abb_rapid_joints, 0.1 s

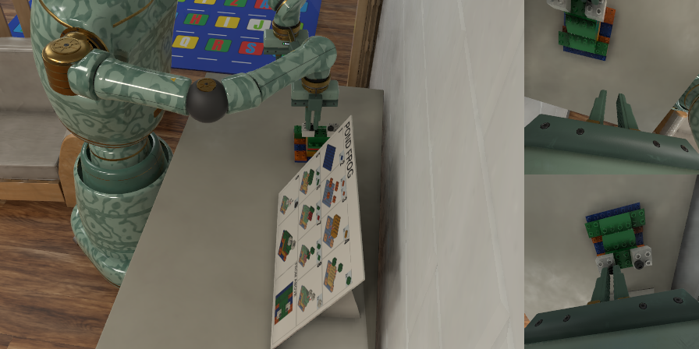R joints 101 4 -86 63 -131 112 95, 597 1 854, 0 0 -100, 95 31 0, 8. L joints 109 33 -89 109 131 -111 40, 487 116 904, 0 -1 -100, -95 -31 0, 19. Torso joints 201. Base. Camera 838 -1076 1790, -23 66 -71, 94 33 0
T_ROB_R: MoveAbsJ [100.9,3.7,-86.0,63.3,-131.4,111.5,94.7], vmax, fine, tool0;
T_ROB_R: g_MoveTo 8.0;
T_ROB_L: MoveAbsJ [109.5,33.4,-89.2,109.2,130.9,-111.5,40.4], vmax, fine, tool0;
T_ROB_L: g_MoveTo 19.4;
Set_torso [200.7];
Set_base [0.0,0.0,0.0];

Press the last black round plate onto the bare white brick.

T_ROB_R: MoveAbsJ [100.8,3.8,-86.0,63.4,-131.4,111.5,94.7], vmax, fine, tool0;
T_ROB_R: g_MoveTo 48.0;
